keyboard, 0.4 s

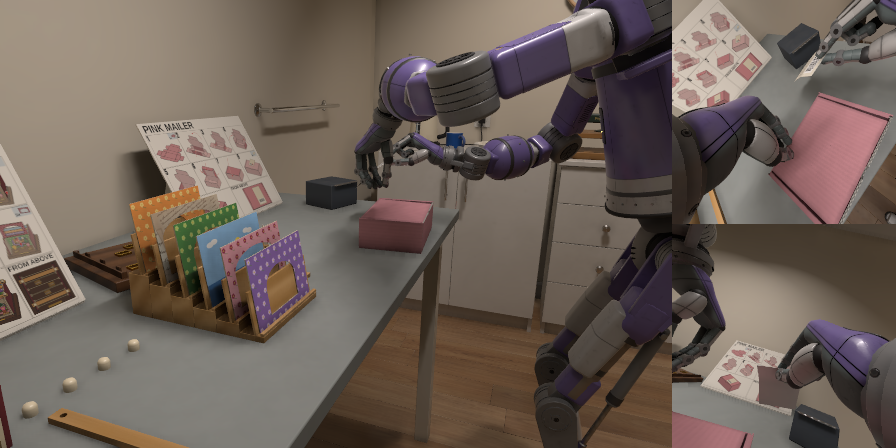R 141 176 1256, -90 44 -6, -44 -87 23, 0, tips 15 42 123, 16 53 125, 6 45 62, -10 42 56. L 105 205 1102, 18 98 -12, 67 -21 -71, 6, tips 15 -36 125, 21 -57 126, 4 -57 125, -13 -58 122. Base. Camera 1146, 0 27 96, 100 0 0

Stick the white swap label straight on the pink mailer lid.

R> d32 s78 q7 index 0 -1 -1 ring 0 1 -1 L> x1
